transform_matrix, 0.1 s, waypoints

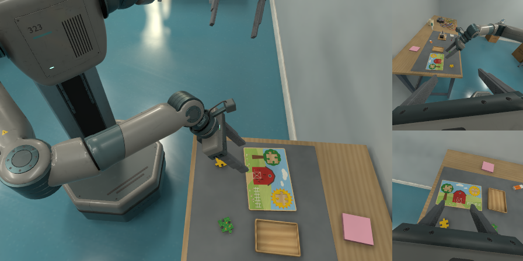R 679 216 895, 40 46 -79, 75 -66 0, 79. L 405 430 1083, 49 -68 -55, -64 -71 30, 128. Camera 920 -164 1602, -45 39 -81, 65 76 0
right matrix: 0.523 0.753 0.400 0.679 0.598 -0.658 0.458 0.216 0.608 0.000 -0.794 0.895; gripper: 0.079
left matrix: 0.594 -0.641 0.486 0.405 -0.208 -0.706 -0.677 0.430 0.777 0.301 -0.553 1.083; gripper: 0.128

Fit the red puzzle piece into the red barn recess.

done
